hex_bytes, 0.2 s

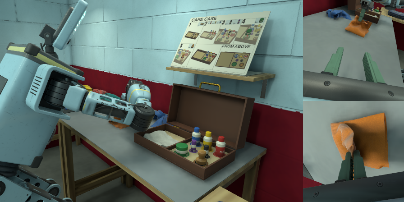R -151 410 1255, -32 88 35, 59 47 -66, 4. L -473 353 1491, 83 25 -50, -52 1 -85, 41. Base. Camera 477, 1 25 97, 100 -3 0

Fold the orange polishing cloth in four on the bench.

7FB8B881E8C380C7FAFFF8008008008008008009FE800800800
